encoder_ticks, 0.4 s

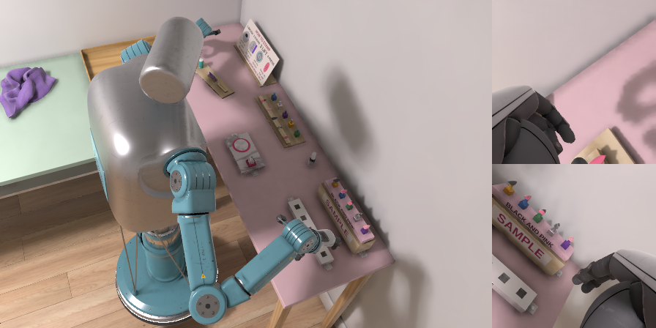R joints -21 54 35 129 56 -76 14, 364 -436 1003, 0 0 -100, 100 0 0, 96, tips 15 -12 123, 24 105 124, 6 106 125. L joints 29 35 25 54 -16 -79 70, 372 707 845, 0 0 -100, 26 -97 0, 11, tips 17 -29 106, 18 -66 107, 6 -44 74. Torso joints 366. Base. Camera -157 -846 2213, 30 51 -80, 91 -40 9
1805,2660,2442,3511,2689,1185,2211,96,15,-12,123,24,105,124,6,106,125,2373,2450,2327,2665,1864,1153,2846,11,17,-29,106,18,-66,107,6,-44,74,366,0,0,2048

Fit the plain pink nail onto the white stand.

1805,2660,2442,3511,2689,1185,2211,96,15,-12,123,23,106,124,6,106,125,2373,2449,2327,2661,1863,1158,2848,11,17,-28,106,18,-66,107,6,-44,75,366,0,0,2048
